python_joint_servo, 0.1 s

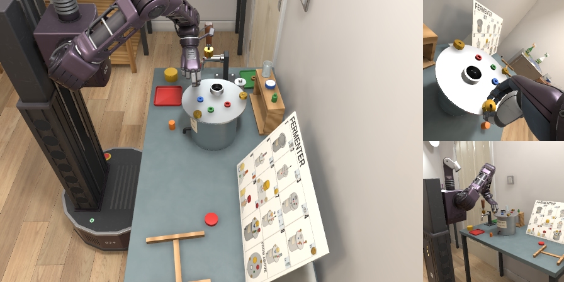R joints 132 -5 -135 103 -58 81 -18, 419 -29 943, 0 0 -100, 8 -100 0, 18, tips 12 22 104, 20 53 106, 5 53 106, -8 35 48, -18 35 43. Torso joints 585. Base. Camera 454 -961 1722, 2 65 -76, 100 -2 1
arm.servo_j([2.310, -0.085, -2.348, 1.798, -1.007, 1.408, -0.318])
arm.gripper.move(0.018)
arm.move_thumb(0.012, 0.022, 0.104)
arm.move_index(0.020, 0.053, 0.106)
arm.move_middle(0.005, 0.053, 0.106)
arm.move_ring(-0.008, 0.035, 0.048)
arm.move_little(-0.018, 0.035, 0.043)
torso.move(0.585)
base.move(0.000, 0.000, 0.000)

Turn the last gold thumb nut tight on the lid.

arm.servo_j([2.312, -0.108, -2.375, 1.752, -0.935, 1.414, -0.299])
arm.gripper.move(0.004)
arm.move_thumb(0.015, 0.041, 0.098)
arm.move_index(0.019, 0.044, 0.103)
arm.move_middle(0.005, 0.043, 0.101)
arm.move_ring(-0.009, 0.036, 0.047)
